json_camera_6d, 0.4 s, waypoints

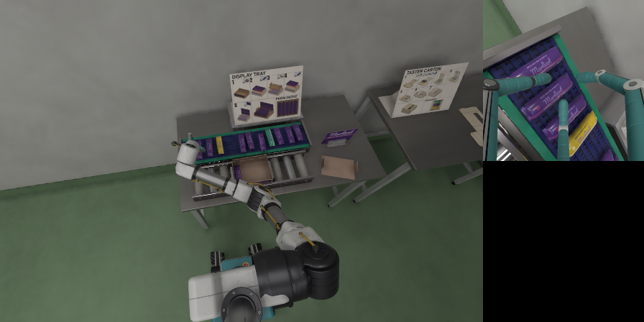R -267 -91 1213, -14 -20 97, 77 -64 -2, 43, tips 0 -28 199, 25 14 199, -25 14 199. Base. Head -10 62. Camera 1111, 0 -47 -88
{"arm": {"position": [-0.267, -0.091, 1.213], "rotation": [-0.626, -0.740, -0.245, 0.766, -0.642, -0.021], "gripper": 0.043, "thumb": [0.000, -0.028, 0.199], "index": [0.025, 0.014, 0.199], "middle": [-0.025, 0.014, 0.199]}, "base": [0.000, 0.000, 0.000], "head": [-0.173, 1.083]}

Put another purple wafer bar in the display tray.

{"arm": {"position": [-0.306, -0.097, 1.238], "rotation": [-0.631, -0.733, -0.252, 0.762, -0.647, -0.027], "gripper": 0.043, "thumb": [0.000, -0.028, 0.199], "index": [0.025, 0.014, 0.199], "middle": [-0.024, 0.014, 0.199]}, "base": [0.000, 0.000, 0.000], "head": [-0.172, 1.083]}
